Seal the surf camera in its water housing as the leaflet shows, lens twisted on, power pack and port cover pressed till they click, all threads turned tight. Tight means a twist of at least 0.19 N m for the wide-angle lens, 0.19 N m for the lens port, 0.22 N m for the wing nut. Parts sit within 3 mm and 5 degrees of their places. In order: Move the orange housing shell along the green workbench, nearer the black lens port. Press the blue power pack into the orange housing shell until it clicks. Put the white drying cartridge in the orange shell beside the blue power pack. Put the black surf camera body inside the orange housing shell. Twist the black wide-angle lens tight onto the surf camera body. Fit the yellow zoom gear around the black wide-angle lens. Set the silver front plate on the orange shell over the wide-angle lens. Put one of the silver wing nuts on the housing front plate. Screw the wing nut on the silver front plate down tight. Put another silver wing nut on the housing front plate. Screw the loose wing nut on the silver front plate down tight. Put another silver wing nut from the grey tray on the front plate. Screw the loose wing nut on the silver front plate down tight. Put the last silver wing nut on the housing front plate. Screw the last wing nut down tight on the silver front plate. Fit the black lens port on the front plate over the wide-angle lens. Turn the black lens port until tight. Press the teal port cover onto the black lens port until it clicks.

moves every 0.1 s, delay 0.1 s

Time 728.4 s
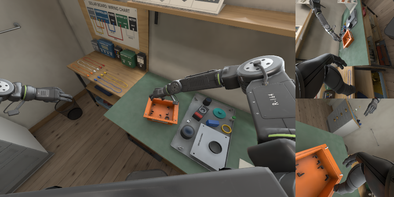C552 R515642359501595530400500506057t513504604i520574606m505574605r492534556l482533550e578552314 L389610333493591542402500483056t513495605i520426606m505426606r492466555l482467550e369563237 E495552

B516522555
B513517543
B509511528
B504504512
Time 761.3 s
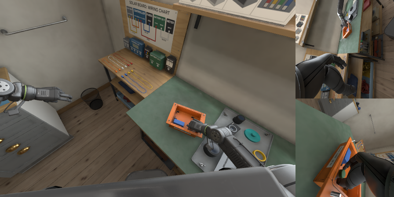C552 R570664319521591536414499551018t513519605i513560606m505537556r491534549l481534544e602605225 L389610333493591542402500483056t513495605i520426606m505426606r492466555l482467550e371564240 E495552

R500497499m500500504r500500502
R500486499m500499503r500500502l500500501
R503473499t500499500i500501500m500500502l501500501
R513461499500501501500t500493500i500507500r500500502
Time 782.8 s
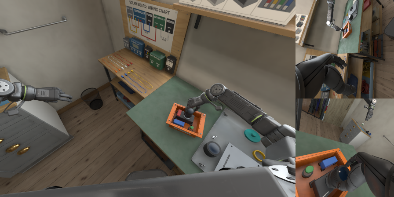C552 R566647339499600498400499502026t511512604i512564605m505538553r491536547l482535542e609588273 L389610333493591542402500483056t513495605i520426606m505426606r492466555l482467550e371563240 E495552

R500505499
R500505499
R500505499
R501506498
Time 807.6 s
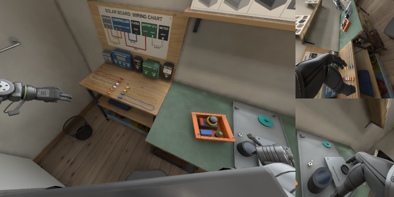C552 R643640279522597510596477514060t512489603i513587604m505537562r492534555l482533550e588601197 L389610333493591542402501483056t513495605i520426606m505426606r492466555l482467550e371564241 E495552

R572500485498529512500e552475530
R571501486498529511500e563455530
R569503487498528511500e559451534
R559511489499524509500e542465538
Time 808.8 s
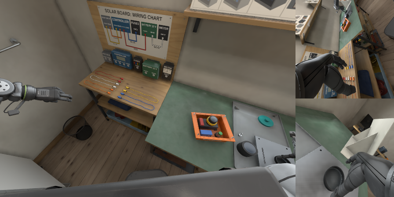C552 R684658271500600499591500458060t512489603i513587604m505537562r492534555l482533550e616587227 L389610333493591542402500483056t513495605i520426606m505426606r492466555l482467550e371564240 E495552

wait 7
Ri502502499m500500505
Ri504502500m499503522
Ri506502500m499524538
Ri506503499m500544536
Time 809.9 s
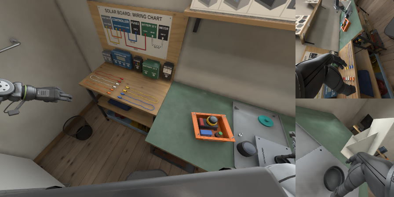C552 R684658271500600499591499458059t512489603i514587605m505536569r492534555l482533550e616588227 L389610333493591542402500483056t513495605i520426606m505426606r492466555l482467550e371564240 E495552

Rm501546521
Rm501533506
Rm501516500
Ri500503499
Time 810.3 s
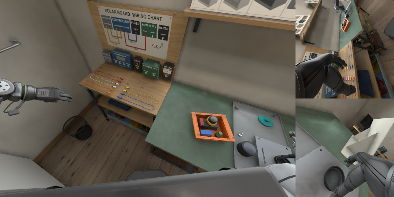C552 R684658271500600499591499458081t512489603i520586605m505583605r492534555l482533550e616588227 L389610333493591542402500483056t513495605i520426606m505426606r492466555l482467550e371564240 E495552

hold
Rm500501500
hold
hold
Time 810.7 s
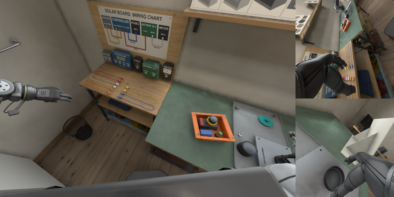C552 R684658271500600499591499458081t512489603i520588605m506589605r492534555l482533550e616588227 L389610333493591542402500483056t513495605i520426606m505426606r492466555l482467550e371564240 E495552

R499510499
R499520500501500500500t500503501i500498501m500497500
R499524500
R499521500
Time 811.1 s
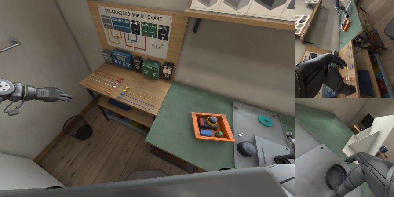C552 R684663271500600500591500458081t512490603i520588605m505588605r492534555l482533550e616589228 L389610333493591542402500483056t513495605i520426606m505426606r492466555l482467550e371564240 E495552

R499513499
hold
R500501499
Rt500504500i500498500m500497500
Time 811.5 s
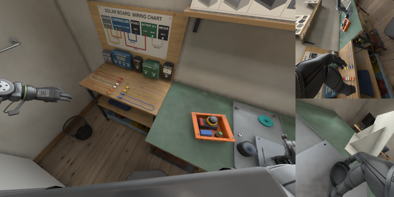C552 R684667271500600500591500458081t512492604i520587605m505587605r492534555l482533550e614592231 L389610333493591542402500483056t513495605i520426606m505426606r492466555l482467550e371564240 E495552

Rt500506500i500496500m500494500
Ri500496500
Rt500505500i500495500m500494500
Rt500506500i500495500m500495500
Rt500506500i500495500m500495500
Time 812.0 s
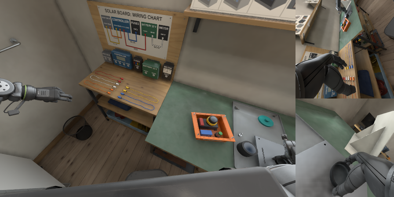C552 R684668271500600500591500458070t512499604i520581605m505581605r492534555l482533550e614592231 L389610333493591542402500483056t513495605i520426606m505426606r492466555l482467550e371564240 E495552

Rt500501500i500496500m500499500
Rt501516501i500493501m500492500l500500499
Rt502533497i499486501m500484499r500500498l500500498
Rt503546490i499479499m499478496l501500498
Ri499478499r500500497l501500498
Rm500478496l501501498
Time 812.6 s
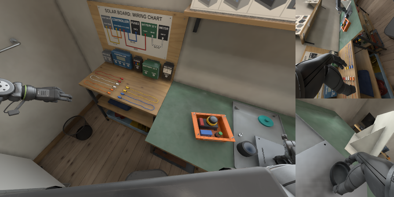C552 R684667271500600500591500458063t513503605i520578606m505578605r492534554l482533549e614592231 L389610333493591542402500483056t513495605i520426606m505426606r492466555l482467550e371564240 E495552

Ri498478499r500500498
Rr500500498l500500498
hold
Rr500500498l500500498
R500499499
R500497499t501543490r500500498l500500498
R500492499
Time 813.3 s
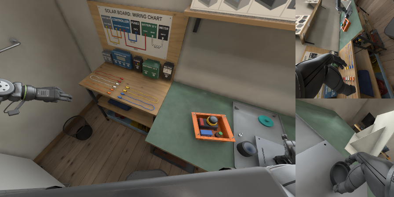C552 R684667271500600500591500458062t514503605i520578606m505578605r492534550l482533545e614592231 L389610333493591542402500483056t513495605i520426606m505426606r492466555l482467550e371564240 E495552

R500481499
R500467499500500499500r499501499l500501499
R499455499e509478482
R497444501
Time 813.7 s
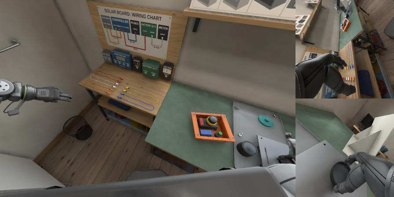C552 R684661271501600500591499458062t512503605i520578606m505578605r492534548l482534543e614590228 L389610333493591542402500483056t513495605i520426606m505426606r492466555l482467550e370564240 E495552

R495443507
R492447513500498501500m500477496r500501499l500501500
R491460517500492501500
R490472519500485501500
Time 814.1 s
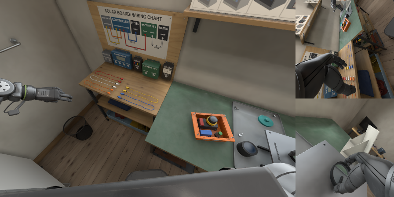C552 R682643274501600500591499459062t512503605i520577606m505578605r491535547l482535543e618583222 L389610333493591542402500483056t513495605i520426606m505426606r492466555l482467550e370564240 E495552

R488483522500480501500
R486488525500478501500e503493498
R485492528501478501500e503493500
R484495530501478500500e504494504
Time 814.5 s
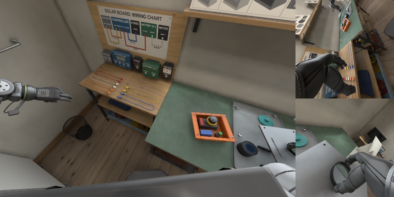C552 R678637283501600499598499483062t512503605i520577606m505578605r492535547l482535543e618580221 L389610333493591542402500483056t513495605i520426606m505426606r492466555l482467550e370564240 E495552

R483497531501479501500t504543490r500501500e504495506
R482497531501479501500e504495507
R481496530500478501500
R479496529500478501500
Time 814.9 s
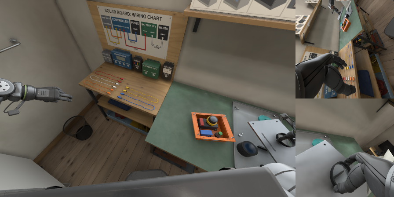C552 R672638294501600500600499510062t513503605i520578606m505578605r492536547l482535543e620578222 L389610333493591542402500483056t513495605i520426606m505426606r492466555l482467550e370564240 E495552

R476496528501478501500e499505505
R474496526501478501500e498508503
R471496524501478500500e499505502
R470496523500478500500
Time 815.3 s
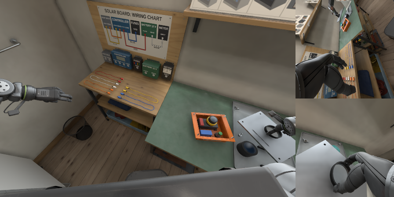C552 R664638305501600500593499537062t513503605i520578606m505578605r492536547l482535543e620579224 L389610333493591542402500483056t513495605i520426606m505426606r492466555l482467550e370563240 E495552

R467495522500479501500
R465496520500479501500
R462496518501479501500
R460497516500478501500e503493502
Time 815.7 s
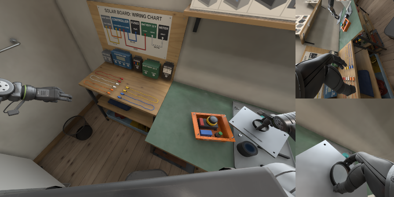C552 R653637313501600500580499561062t513503605i520578606m505578605r492536547l482535543e620578225 L389610333493591542402500483056t513495605i520426606m505426606r492466555l482467550e370563240 E495552

R457496515500478501500e503493503
R455496514500478501500e504492505
R453496512500478501500e503494505
R451497511500478501500e504492507
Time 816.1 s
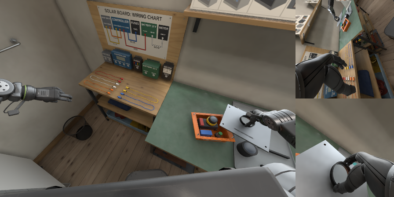C552 R637637319501600500560499580062t513503605i520578606m505578605r492536547l482535543e621576226 L389610333493591542402500483056t513495605i520426606m505426606r492466555l482467550e370563240 E495552

R450497511500479501500e505491510
R450497511500479501500
R452497510500478501500
R454497509500478501500
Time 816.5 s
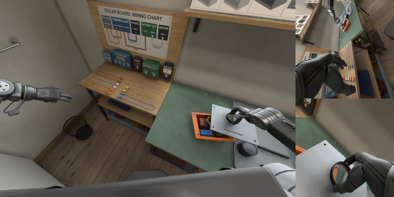C552 R620638323501600501536499593062t513503605i520578606m505578605r492536547l482535543e623574228 L389610333493591542402500483056t513495605i520426606m505426606r492466555l482467550e371563240 E495552

R458499508499480501500
R464502507499482501500
R473508505499488501500
R482511503e502494519
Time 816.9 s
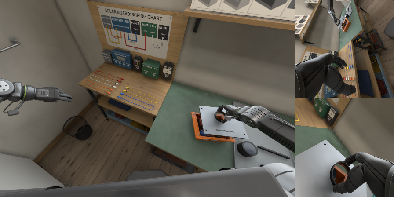C552 R605639326501600500512499599062t513503605i520578606m505578605r492536547l482535543e625570234 L389610333493591542402500483056t513495605i520426606m505426606r492466555l482467550e371563240 E495552

R491509501e501497513
Re501497506
hold
hold
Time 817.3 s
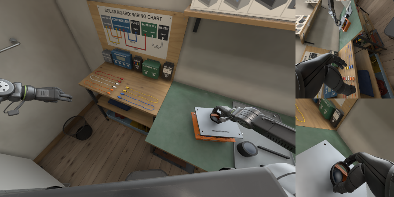C552 R602643327500600500509500600062t513503605i520578606m505578605r492536547l482535543e625570239 L389610333493591542402500483056t513495605i520426606m505426606r492466555l482467550e371563240 E495552

hold
hold
hold
R499497499500500500500
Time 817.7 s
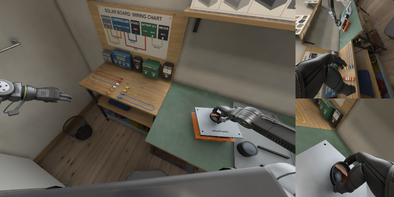C552 R602643327500600500509500600062t513503605i520578606m505578605r492536547l482535543e625570239 L389610333493591542402500483056t513495605i520426606m505426606r492466555l482467550e371563240 E495552

hold
hold
hold
hold
